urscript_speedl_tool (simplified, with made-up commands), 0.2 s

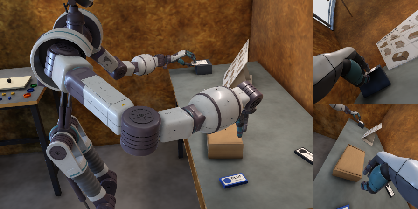R 301 763 1159, -1 100 0, 30 1 95, 26, tips 21 35 153, 30 81 154, 6 81 154. L 208 867 2255, 82 58 6, -57 82 -4, 9, tips 22 -42 153, 34 -71 155, 9 -72 155. Base. Camera 946, -3 47 88, 100 7 0

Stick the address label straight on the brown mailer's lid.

right: speedl(in_tool([0.000, 0.000, 0.000, 0.00, 0.00, 0.00]), a=5)
right: rq_move(199)
right: set_thumb([0.000, 0.000, 0.000])
right: set_index([0.000, 0.000, 0.000])
right: set_middle([0.000, 0.000, 0.000])
left: speedl(in_tool([0.000, 0.000, 0.000, 0.00, 0.00, 0.00]), a=5)
left: rq_move(250)
left: set_thumb([0.001, -0.010, 0.000])
left: set_index([0.000, 0.014, 0.000])
left: set_middle([0.000, -0.014, -0.004])
set_base([0.000, 0.000, 0.00])
